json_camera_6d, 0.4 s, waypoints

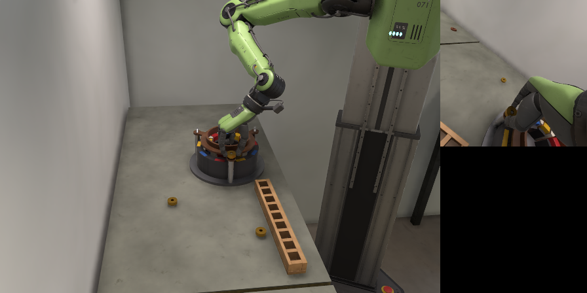R 34 16 1186, -3 87 48, -97 9 -23, 11, tips 17 29 124, 15 66 125, 7 45 69, -10 42 62. Base. Camera 725, 2 -86 -50
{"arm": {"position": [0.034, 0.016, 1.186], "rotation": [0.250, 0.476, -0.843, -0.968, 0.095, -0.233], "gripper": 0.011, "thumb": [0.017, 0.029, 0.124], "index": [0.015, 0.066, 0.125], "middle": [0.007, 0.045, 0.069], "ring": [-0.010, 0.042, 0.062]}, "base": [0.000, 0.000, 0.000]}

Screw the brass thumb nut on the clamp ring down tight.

{"arm": {"position": [0.035, 0.016, 1.186], "rotation": [0.250, 0.475, -0.843, -0.968, 0.095, -0.234], "gripper": 0.017, "thumb": [0.006, 0.026, 0.124], "index": [0.024, 0.068, 0.125], "middle": [0.007, 0.045, 0.069], "ring": [-0.010, 0.042, 0.062]}, "base": [0.000, 0.000, 0.000]}
